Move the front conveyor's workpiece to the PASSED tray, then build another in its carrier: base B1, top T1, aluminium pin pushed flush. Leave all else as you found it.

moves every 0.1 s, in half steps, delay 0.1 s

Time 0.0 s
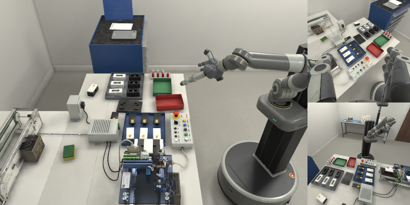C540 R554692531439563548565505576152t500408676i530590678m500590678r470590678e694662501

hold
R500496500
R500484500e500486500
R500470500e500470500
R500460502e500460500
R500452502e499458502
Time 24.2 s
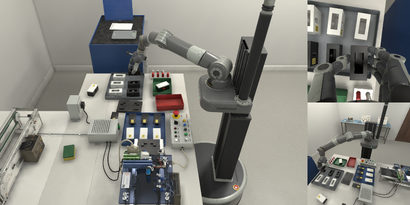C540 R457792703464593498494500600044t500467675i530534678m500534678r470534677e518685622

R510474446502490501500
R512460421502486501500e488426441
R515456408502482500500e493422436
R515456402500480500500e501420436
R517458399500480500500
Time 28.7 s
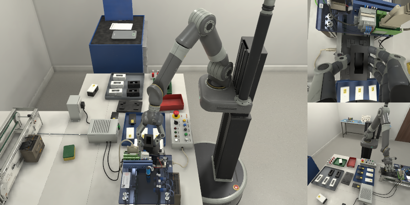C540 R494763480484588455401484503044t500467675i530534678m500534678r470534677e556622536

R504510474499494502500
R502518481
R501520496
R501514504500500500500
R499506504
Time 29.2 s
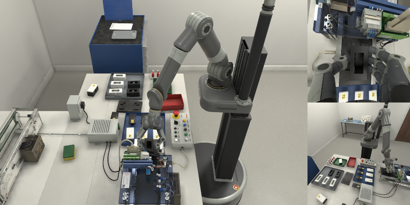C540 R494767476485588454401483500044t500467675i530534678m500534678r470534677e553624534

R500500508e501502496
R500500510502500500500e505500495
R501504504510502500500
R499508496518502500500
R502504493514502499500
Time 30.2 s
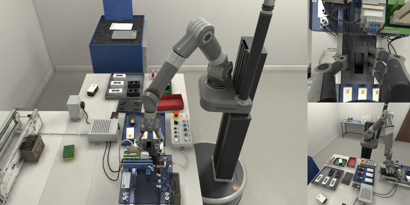C540 R493771477498593464400498500044t500467675i530534678m500534678r470534677e554628525

R500502502
hold
hold
hold
R500502500t500520494i500488497m500488497r500488498
Rt500507498i500496499m500496499r500496499
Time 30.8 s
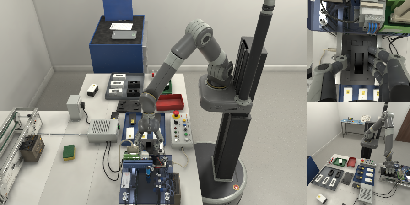C540 R493771477499593463400499500044t500467675i530534678m500534678r470534677e552630524

Rt500499500i500501500m500501500r500501500
Rt500498500i500502500m500502500r500502500
Rt500497500i500503500m500503500r500503500
Rt500496500i500504500m500504500r500504500
Rt500494500i500504500m500504500r500505500
Rt500495501r500503500
hold
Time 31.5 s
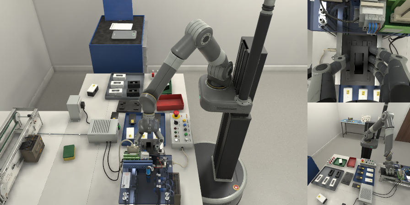C540 R493772477499593463400499500054t500461675i530539678m500539678r470539678e552630524

hold
R500496502
R500474510t500499500
R501450522
R502432541504500499500
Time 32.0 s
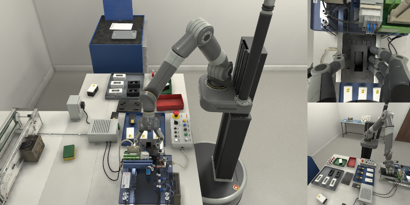C540 R493768478498593463400498500059t500458676i530540678m500540678r470540678e553628526

R497432558510500500500
R500460576516498498500
R504494594522498497500
R507522599522500499500e508498498
R512540594520500499500
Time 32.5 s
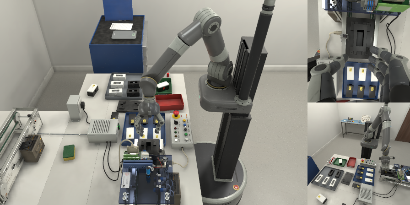C540 R494758499499597475400499499059t500457676i530540678m500540678r470540678e562620533

R519552588520500499500
R522562583518500500500
R523568579516498498500
R524570574516498498500
R527572570515500501500
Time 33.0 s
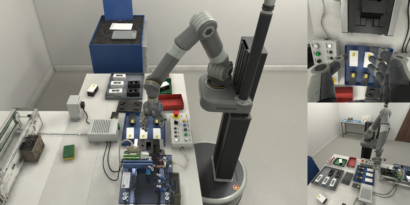C540 R500774523500600491400500498059t500457676i530540678m500540678r470540678e557623531

R528570563513500501500
R520556551510500500500
R514540534506500501500
R508520517
hold
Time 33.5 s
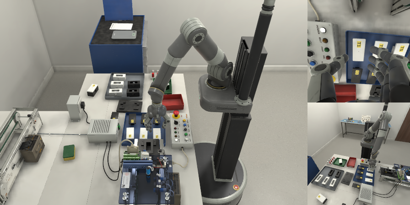C540 R505789536500600500400500498059t500457676i530540678m500540678r470540678e547630529

hold
hold
R498520499
R498542499
R498554499501500498500e458538489
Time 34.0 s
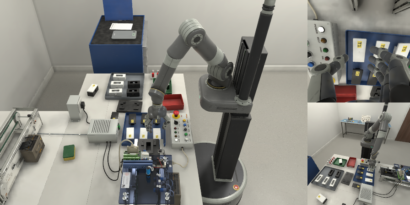C540 R505793536500600500400500498059t500457676i530540678m500540678r470540678e545632530

R500554498e457540494
R500544498e462530505
R500530500e473520508
R500514500499502502500e485508508
Re495502505
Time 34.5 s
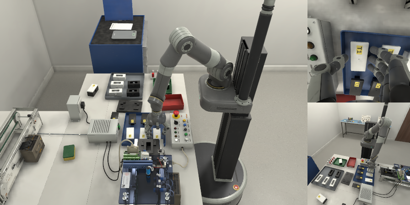C540 R505805536501600501400501499059t500457676i530540678m500540678r470540678e534641529

hold
R500500502t500504500i500496500m500496500r500496500
Rt500511500i500489500m500489500r500489500
Rt500507499i500497500m500497500r500497500
Rt500502500i500499500m500499500r500499500
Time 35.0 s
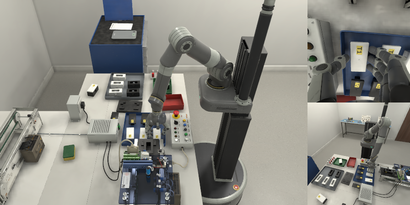C540 R505805536500600500400500499048t500463676i530534678m500534678r470534678e533641529

Rt500504499i500498500m500498500r500498500
Rt500515497i500491499m500491499r500491499
Rt500525492i500486497m500486497r500486497
Rt500528490i500485496m500485496r500485496
R500498500t500529490i500484496m500484496r500484496
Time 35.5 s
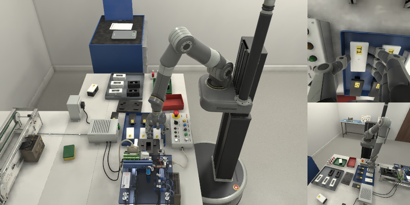C540 R505805536500600500400500499043t500466675i530533678m500533678r470533678e533641529

R500484500t500528490
R500468500
R500454500
R500446500
R500454500
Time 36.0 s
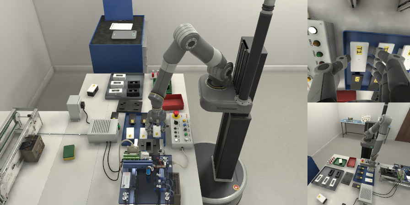C540 R505797536500600500400500499043t500466675i530532678m500533678r470533678e539637529

R500468500
R500484500
hold
hold
hold
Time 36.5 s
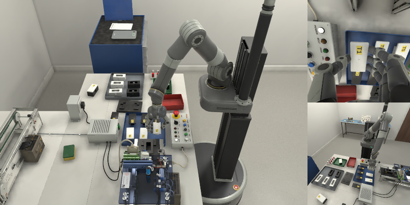C540 R505791536500600500400500499043t500466675i530532678m500533678r470533678e545632528

R493476487
R485450471499500502500
R479428456497500505500
R476416450498500507500
R474412444498500507500
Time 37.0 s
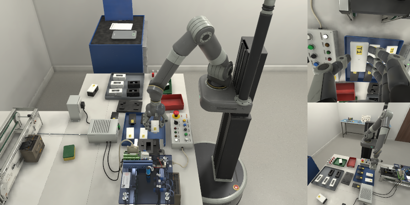C540 R501779529497600499400497499043t500466675i530532678m500533678r470533678e554627527

R475414440498500507500
R474418436496498507500
R475422430496498507500
R480430425494500510500e545488499
R486442415493500512500
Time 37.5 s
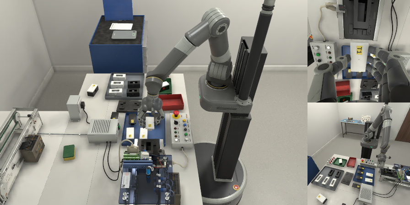C540 R494756511490599495401490499043t500466675i530532678m500533678r470533678e570619529

R498470408493500514500
R505498408494500516500
R509520428493500514500
R512528456494500510500
R508518484
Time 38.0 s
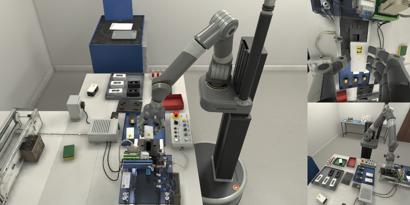C540 R494753488478597489403478500043t500466675i530532678m500533678r470533678e578620524

R503506497
hold
hold
R499502486
R499504471
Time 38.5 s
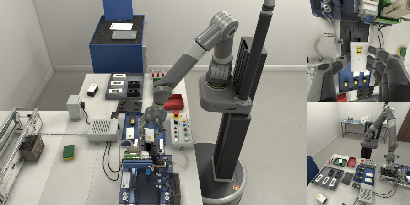C540 R495755486477596488403476500043t500466675i530532678m500533678r470533678e578621522

R500510467500498500500
R502512473
R501518487
R501522496
R500516500
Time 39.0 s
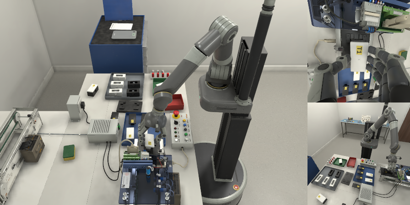C540 R495759480477597488403477499043t500466675i530532678m500533678r470533678e577624518

R499506504
R500500508
R502500508
R500504500513502501500
R500504492523506501500
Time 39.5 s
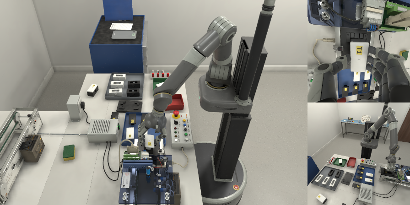C540 R495760481477597489403476500043t500466675i530532678m500533678r470533678e576624518

R504502489518504498500
R503500495506502492500
R495500503502500481500
R488506503501500471500e443520493
R487516499499500471500e442526489
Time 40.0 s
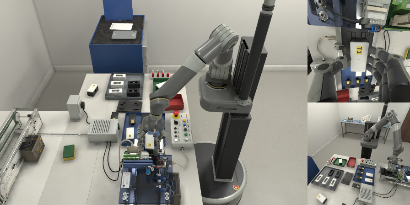C540 R495761481486599500401486499043t500466675i530532678m500533678r470533678e577630509

R491522498499500480500e453526491
R496526501
R498530500
R500520498
hold
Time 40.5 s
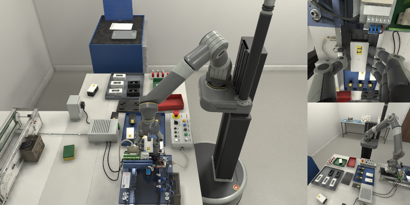C540 R493768480498600500400498499043t500466675i530532678m500532678r470532678e566636506

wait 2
R500506502t500516496i500489498m500487498r500490499
Rt500503503i500509503m500504503r500511504
Rt500474508i500548503m500525505r500548503
Rt500448503i500580487m500549502r500580486
Rt500446497i500569482m500550497r500567481
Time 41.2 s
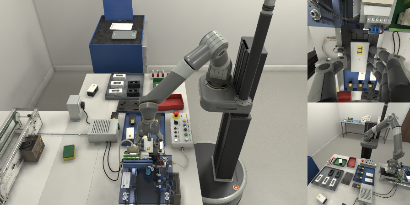C540 R493768480498600500400498499055t500462679i530547682m500540681r470548683e566636506

Rt500463493i500544477r500544478
Rt500481494i500520486m500514496r500519487
Rt500494498i500511491r500511492
Rt500496498
R499484506t500506499m500492499
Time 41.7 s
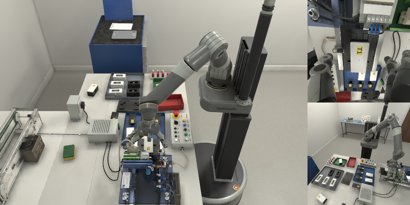C540 R493769480498600500400498499152t500409677i530623658m500590679r470621660e566636506

R498460517500504498500t500511500m500488500
R496452542497510497500t500511499m500489499
R489460575493518498500t500509499m500489499
R486478598492526500500t500507500m500489500
R484498607492528500500t500506500m500488500e488474546
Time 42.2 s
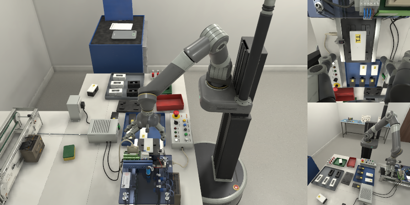C540 R492760489499600497400500507131t500421676i530625657m500575678r470625657e567630514

R487510608490528500500t500507500m500488500e483480541
R487512608490530502500t500507500m500488500e480482544
R489512610491532504500t500508500m500488500
R493512609491530504500t500508499m500488500
R495512608493530504500t500509499m500488500
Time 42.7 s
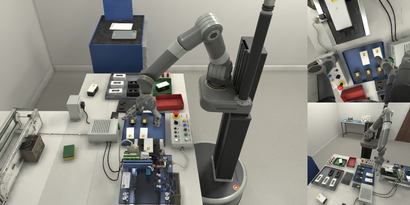C540 R488762519495599488406500535103t500431676i530625657m500557678r470625657e562623527

R497512608493530504500t500509500m500488500
R499514609491530506500t500510500m500488500
R501514609491532506500t500510500m500488500e477494549
R504512610493532506500t500510500m500488500e478496544
R505512608494532508500t500510500m500488500e477498551
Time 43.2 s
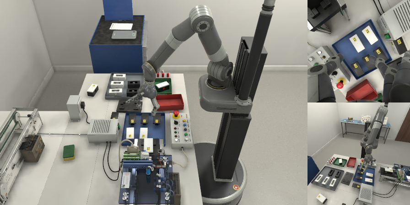C540 R488766552486597482423500564068t500445676i530625657m500537678r470625657e554620545

R507514607494532508500t500512500m500489500e476500555
R510514609494532508500t500512500m500495500e476502553
R512514608494532510500t500512500m500496500e475504551
R515514605494532510500t500512500
R519514604494534510500t500512500
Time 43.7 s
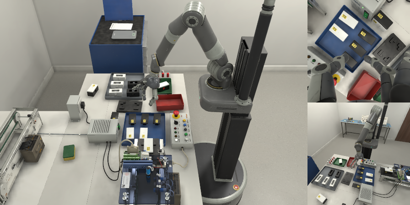C540 R489769580474595482443500582043t500459676i530625657m500526678r470625657e548621557

R519514604496534511500t500501500m500498500
R521514604496534511500t500506498i500498502m500488496r500497503
R523514605496534511500t500504500i500499500m500501500r500501500
R525514605498534511500m500503501
R529514604500534510500t500504501r500501499e472526546
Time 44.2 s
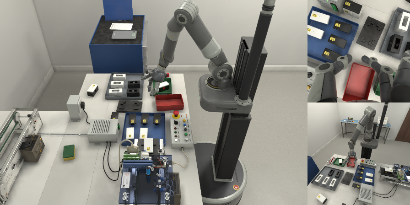C540 R496773612458590489476501597026t500471675i530622659m500520677r470625657e539626575

R532512601501534512500t500505499i500502498m500493498r500499501e472528548
R534514599501534512500t500502500i500503497m500501500r500501499
R536514600501534512500i500503497
R536514600501534512500i500503497r500501499
R540514597503534512500i500503497r500501499
